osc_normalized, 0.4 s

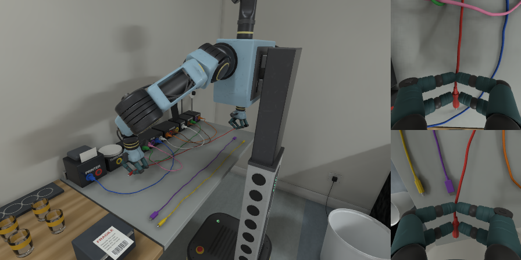R 156 -359 50, 2 6 -100, 96 -28 0, 0, tips 19 -6 109, 19 7 109, -19 11 107, -19 -11 107. L 365 323 35, 1 -6 -100, -100 -3 -1, 0, tips 19 6 109, 19 -7 109, -19 -11 107, -19 11 107. Base. Camera -232 823 566, 47 -79 -40, -85 -52 2

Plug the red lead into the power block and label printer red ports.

[0.302, 0.335, 0.018, 0.001, 0.004, 0.593, 1.00, 0.000, 0.000, 0.000, 0.000, 0.000, 0.000, 0.000, 0.000, 0.000, 0.000, 0.000, 0.000, 0.051, 0.103, 0.057, 0.012, 0.004, -0.598, 1.00, 0.000, 0.000, 0.000, 0.000, 0.000, 0.000, 0.000, 0.000, 0.000, 0.000, 0.000, 0.000, 0.000, 0.000, 0.000]
